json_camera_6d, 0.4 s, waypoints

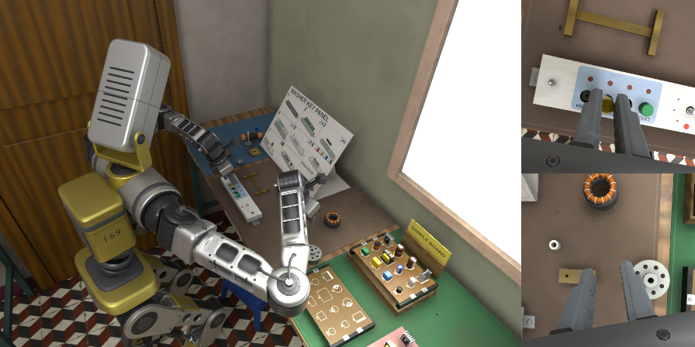R 144 130 1091, 32 51 80, 67 48 -57, 25. L -103 23 1318, 33 60 72, 45 57 -68, 13. Base. Camera 932, 0 -77 -64
{"right": {"position": [0.144, 0.130, 1.091], "rotation": [0.674, -0.715, 0.187, 0.667, 0.480, -0.569], "gripper": 0.025}, "left": {"position": [-0.103, 0.023, 1.318], "rotation": [0.828, -0.554, 0.083, 0.452, 0.573, -0.684], "gripper": 0.013}, "base": [0.000, 0.000, 0.000]}

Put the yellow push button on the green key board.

{"right": {"position": [0.144, 0.129, 1.091], "rotation": [0.674, -0.715, 0.187, 0.667, 0.480, -0.570], "gripper": 0.025}, "left": {"position": [-0.103, 0.026, 1.321], "rotation": [0.829, -0.553, 0.085, 0.452, 0.572, -0.684], "gripper": 0.010}, "base": [0.000, 0.000, 0.000]}
